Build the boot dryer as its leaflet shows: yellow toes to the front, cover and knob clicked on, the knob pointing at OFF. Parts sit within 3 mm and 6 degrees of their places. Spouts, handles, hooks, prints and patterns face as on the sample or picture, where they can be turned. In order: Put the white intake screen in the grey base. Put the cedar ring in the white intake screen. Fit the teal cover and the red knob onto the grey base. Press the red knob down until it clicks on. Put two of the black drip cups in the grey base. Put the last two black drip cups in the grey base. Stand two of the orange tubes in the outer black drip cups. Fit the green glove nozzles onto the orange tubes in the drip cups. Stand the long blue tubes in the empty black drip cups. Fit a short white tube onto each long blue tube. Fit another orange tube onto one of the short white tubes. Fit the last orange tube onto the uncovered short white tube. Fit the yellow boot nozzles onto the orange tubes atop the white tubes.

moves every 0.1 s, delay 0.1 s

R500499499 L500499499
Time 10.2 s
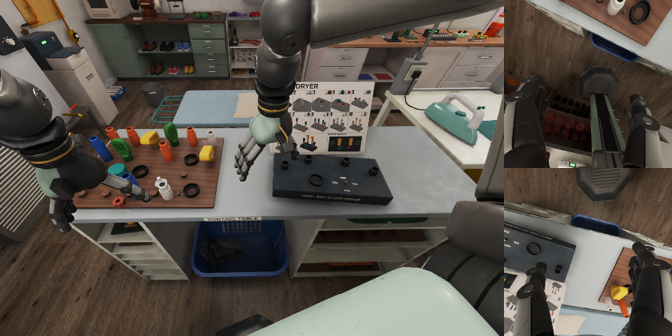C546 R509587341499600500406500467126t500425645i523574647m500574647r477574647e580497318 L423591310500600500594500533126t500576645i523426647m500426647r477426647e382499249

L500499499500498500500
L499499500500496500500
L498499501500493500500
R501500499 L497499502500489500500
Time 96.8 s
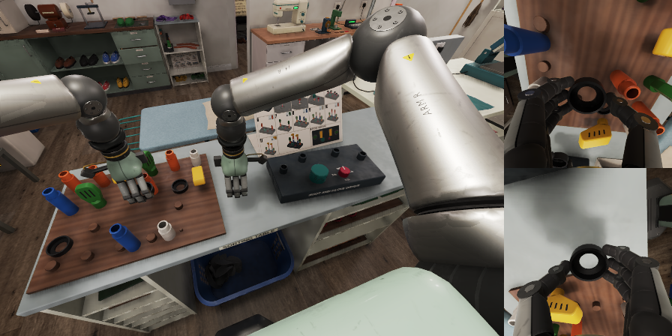C546 R491627359499600500511500401054t500465644i523530646m500537647r477530646e558521337 L422621347500600500460500592054t500535645i523471646m500463647r477470646e394525283

R543484529e531502498 L548487516500497500500
R543484529e529504498 L549488515500497499500
R544484529 L549488515500497499500e543494518
R544483529500501499500 L549488516501497500500e547493517
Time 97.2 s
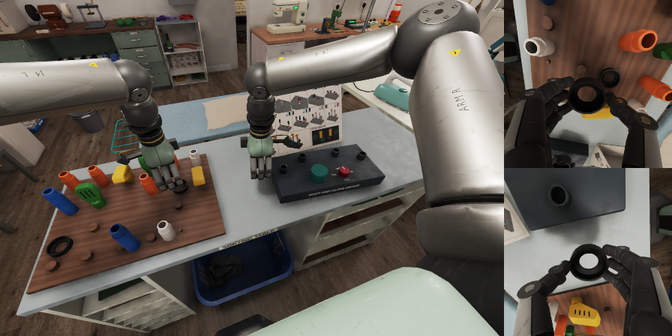C546 R510621372499600500511500401054t500465644i523530646m500537647r477530646e571521334 L443616354500600500456501590054t500535645i523471646m500463647r477470646e411521291

R543483527 L547488515501497500500e546498515
R543483528 L543489513
R542483529 L536491511500498500500
R537484526 L526493508
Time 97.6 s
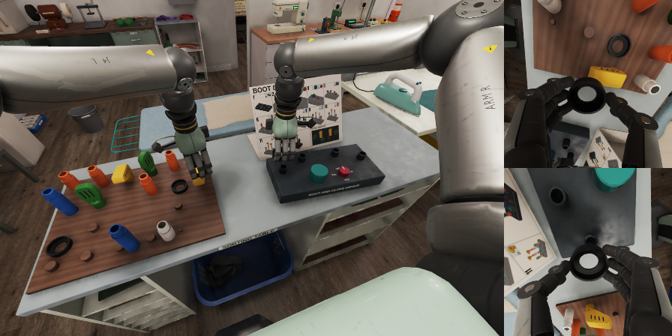C546 R528614385500600499510499400054t500465644i523530646m500537647r477530646e578518332 L462611361500600500453500588054t500535645i523471646m500463647r477470646e429521296

R533486522 L517495504
R524489516 L507497501501499499500
R515492509
R507496503 L498499498500500500500
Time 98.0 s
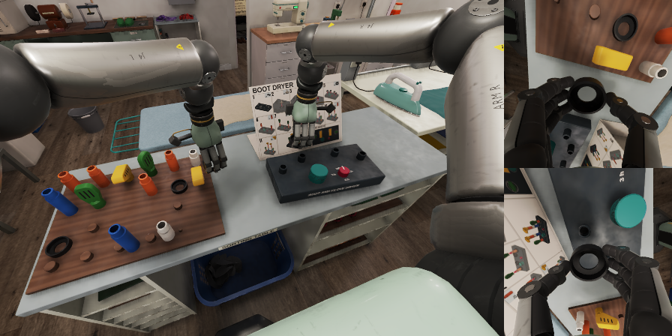C546 R541609394500600499510499400054t500465644i523530646m500537647r477530646e579518331 L468609363500600500451500587054t500535645i523471646m500463647r477470646e433521297

hold
hold
hold
hold
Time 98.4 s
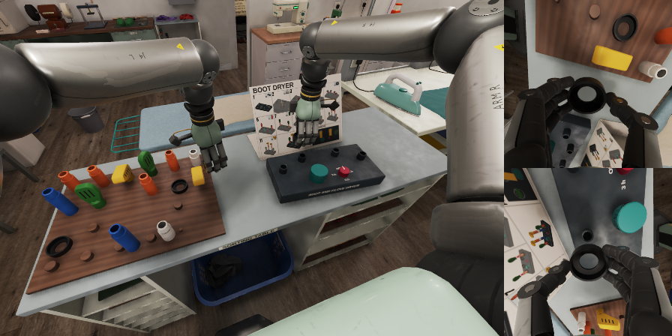C546 R543608395500600500510500400054t500465644i523530646m500537647r477530646e579518331 L469609363500600500452500588054t500535645i523471646m500463647r477470646e434521297

hold
R498498498 L498500497
R497498498 L497500497
hold
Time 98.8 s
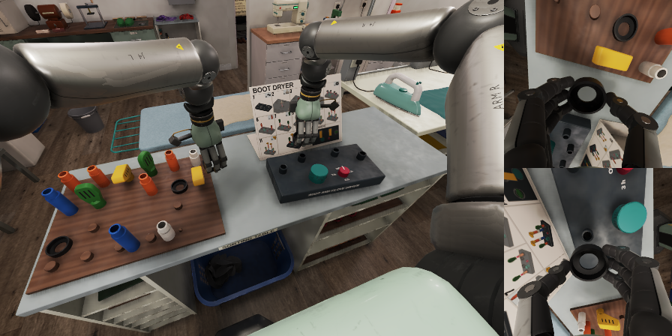C546 R542608394500600500510500400054t500465644i523530646m500537647r477530646e579518331 L468610363500600500452500587054t500535645i523471646m500463647r477470646e433521297

hold
L499499498
hold
B500498499
R499499498 B501490493
B502477484
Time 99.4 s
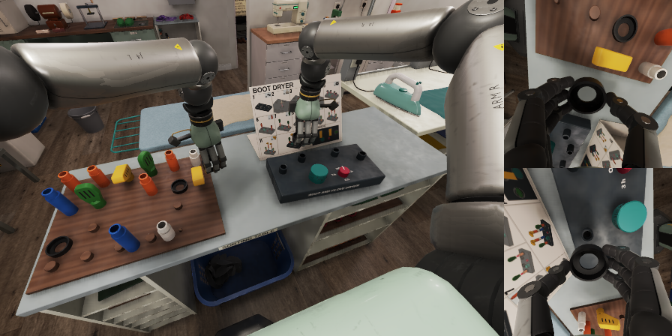C546 R542608395500600500510500400054t500465644i523530646m500537647r477530646e581518331 L468610363500600500452500588054t500535645i523471646m500463647r477470646e435521298

B502463475
B502453469
B502448465
B503448464
